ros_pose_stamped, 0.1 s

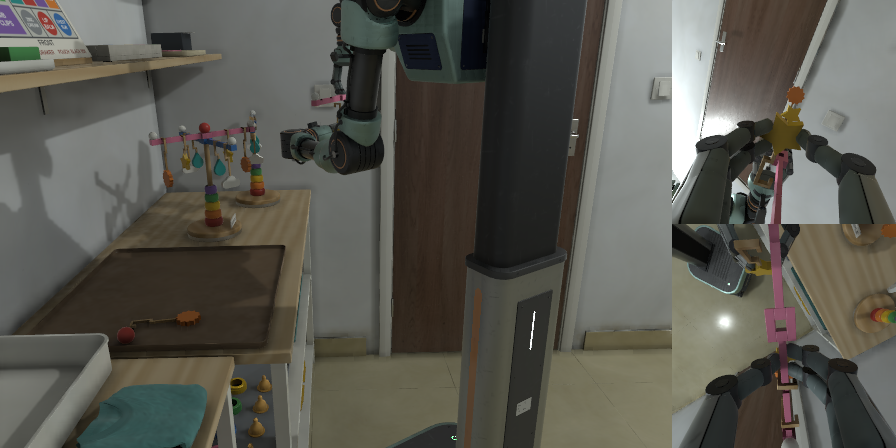R 675 -80 1235, 0 0 -100, 87 50 0, 2, tips 0 -10 145, 12 9 146, -12 9 146. L 591 14 1138, 50 -87 1, 82 48 -31, 24, tips 0 21 145, 12 -20 146, -12 -20 146. Base. Camera -784 830 1390, 81 -48 -33, -51 -86 -2
right_pose: {position: {x: 0.6750, y: -0.0796, z: 1.2350}, orientation: {x: 0.499, y: 0.866, z: 0.000, w: 0.002}}
right_gripper: {position: 0.0018}
right_thumb: {thumb_x: 0.0000, thumb_y: -0.0101, thumb_z: 0.1450}
right_index: {index_x: 0.0115, index_y: 0.0086, index_z: 0.1462}
right_middle: {middle_x: -0.0115, middle_y: 0.0090, middle_z: 0.1462}
left_pose: {position: {x: 0.5905, y: 0.0138, z: 1.1383}, orientation: {x: 0.252, y: 0.657, z: -0.446, w: 0.553}}
left_gripper: {position: 0.0242}
left_thumb: {thumb_x: 0.0000, thumb_y: 0.0213, thumb_z: 0.1454}
left_index: {index_x: 0.0115, index_y: -0.0198, index_z: 0.1464}
left_middle: {middle_x: -0.0115, middle_y: -0.0203, middle_z: 0.1464}
base: {forward: 0.0000, left: 0.0000, turn_left: 0.000}

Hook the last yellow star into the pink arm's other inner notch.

right_pose: {position: {x: 0.6751, y: -0.0795, z: 1.2188}, orientation: {x: 0.501, y: 0.865, z: 0.002, w: 0.003}}
right_gripper: {position: 0.0000}
right_thumb: {thumb_x: 0.0000, thumb_y: 0.0130, thumb_z: 0.1329}
right_index: {index_x: 0.0115, index_y: -0.0123, index_z: 0.1352}
right_middle: {middle_x: -0.0115, middle_y: -0.0102, middle_z: 0.1371}
left_pose: {position: {x: 0.5908, y: 0.0143, z: 1.1381}, orientation: {x: 0.253, y: 0.657, z: -0.446, w: 0.553}}
left_gripper: {position: 0.0097}
left_thumb: {thumb_x: 0.0000, thumb_y: 0.0148, thumb_z: 0.1436}
left_index: {index_x: 0.0115, index_y: -0.0150, index_z: 0.1451}
left_middle: {middle_x: -0.0115, middle_y: -0.0155, middle_z: 0.1452}
base: {forward: 0.0001, left: -0.0001, turn_left: 0.000}
